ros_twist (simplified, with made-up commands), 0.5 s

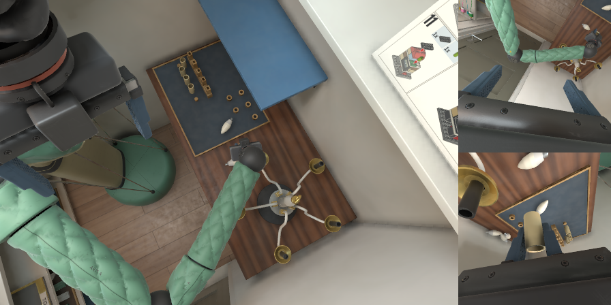R 702 -141 249, -4 48 -88, -100 -9 0, 28. L 464 -317 932, -6 -28 -96, 83 51 -20, 110. Base. Camera 601 -400 1215, 5 24 -97, 99 -11 2

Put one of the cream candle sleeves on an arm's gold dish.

right_twist: {linear: {x: 0.141, y: -0.071, z: 0.078}, angular: {x: 0.00, y: 0.00, z: 0.03}}
right_gripper: {position: 0.023}
left_twist: {linear: {x: 0.001, y: 0.000, z: 0.000}, angular: {x: 0.00, y: 0.00, z: 0.00}}
left_gripper: {position: 0.110}
cmd_vel: {linear: {x: 0.000, y: 0.000}, angular: {z: 0.000}}
